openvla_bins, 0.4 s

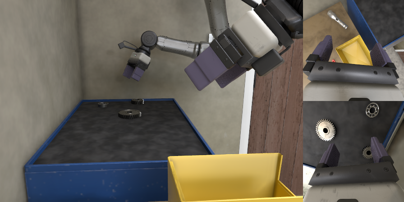R -88 -110 1108, -44 90 -5, -50 -20 84, 78. L 94 -40 399, -67 57 48, 54 -8 84, 94. Base. Camera 290, 0 -97 -23

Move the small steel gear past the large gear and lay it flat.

135 143 168 135 179 116 212 128 128 128 128 128 128 255 128 128 128
